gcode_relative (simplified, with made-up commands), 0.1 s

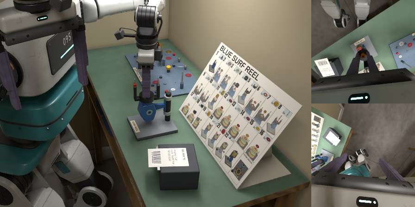R 243 -279 405, 0 0 -100, -63 -78 0, 128. L 334 145 154, -1 1 -100, -18 98 1, 27. Base. Camera 552 -786 757, -16 81 -56, 98 20 1

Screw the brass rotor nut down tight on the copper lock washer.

T2 G91 G1 X0.0 Y0.0 Z0.0 A0.0 B0.0 C0.0 S37.4
